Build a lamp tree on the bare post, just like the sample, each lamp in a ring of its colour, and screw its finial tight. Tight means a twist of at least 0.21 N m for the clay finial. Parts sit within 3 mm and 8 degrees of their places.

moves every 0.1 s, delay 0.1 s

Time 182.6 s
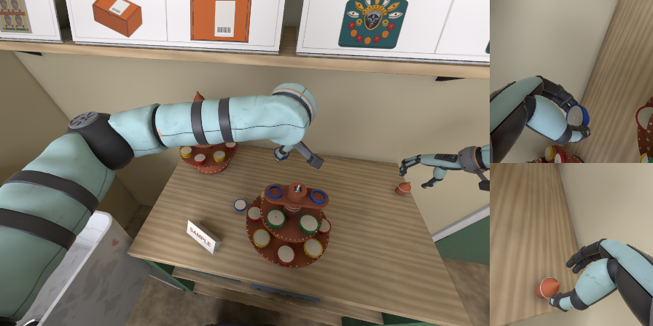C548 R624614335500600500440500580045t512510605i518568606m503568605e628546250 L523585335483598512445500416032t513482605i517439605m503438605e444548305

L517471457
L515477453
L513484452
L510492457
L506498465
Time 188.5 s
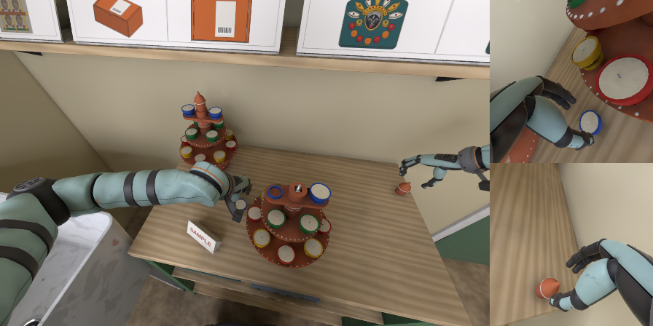C548 R624614335500600500440500580045t512510605i518568606m503568605e628546250 L495619322500600500445500416049t512492605i518430606m503430606e408575293

hold
hold
L499509499t501497500i500501500m500501500
L499519499t501492499i500504499m500503499
L499519499t500499500i500501500m500501500
L499514499i500499500
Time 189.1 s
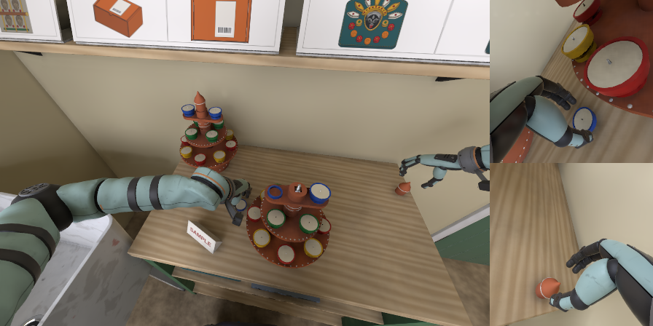C548 R624614335500600500440500580045t512510605i518568606m503568605e628546250 L495625322500600500445500416043t513488604i518433605m503432605e408577291

L499507499
hold
L500498499
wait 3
Lt500495500i500506500m500505500
Lt500490500i500510500
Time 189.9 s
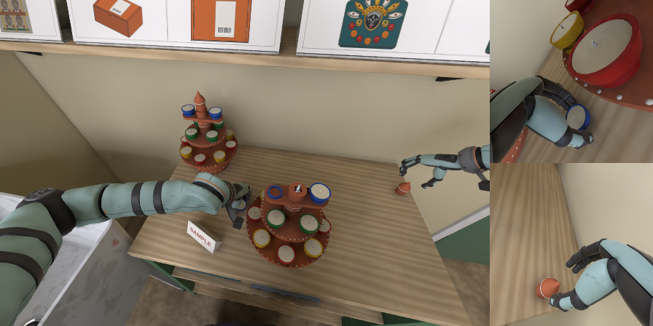C548 R624614335500600500440500580045t512510605i518568606m503568605e628546250 L495628322500600500445500416047t513490605i518431605m503431606e408580290

Lt500495500i500505500m500506500
Lt500496500i500505500m500506500
Lt500500499i500501500m500503500
Lt500495499i500504499m500500499
Lt501490498i500505499m500501499
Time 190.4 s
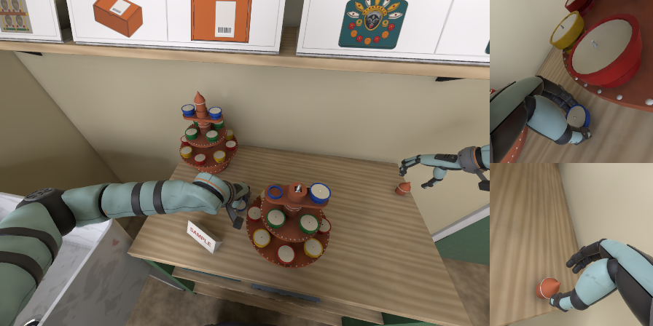C548 R624614335500600500440500580045t512510605i518568606m503568605e628546250 L495628322500600500445500416034t513485605i518438606m503438606e408580290

hold
L499493499i500506499m500503499
L500482498
L501469496
L503457495t500491499
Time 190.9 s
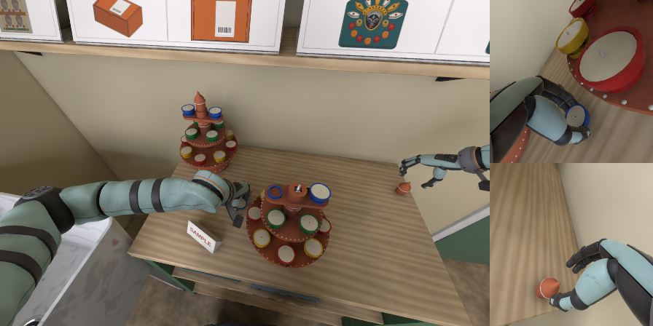C548 R624614335500600500440500580045t512510605i518568606m503568605e628546250 L495624322500600500445500416032t513483604i518439605m503438605e408578291

L505450493t501490499i499507499
L507447490t501489498
L509446489i499508499
L511447488m501503500
L512447487i500508498
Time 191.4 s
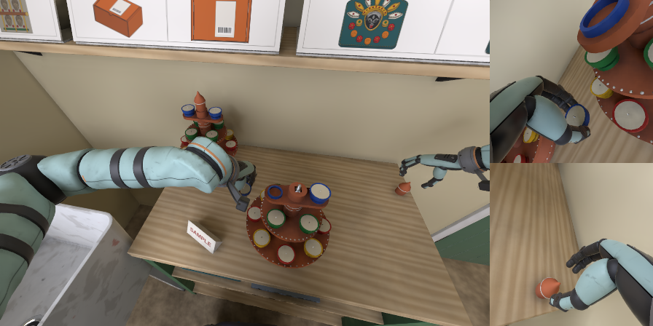C548 R624614335500600500440500580045t512510605i518568606m503568605e628546250 L499598318500600500445500416032t513483604i518439606m503438605e411562298

L514448485
L517454481
L522463476
L522476476
L518490480
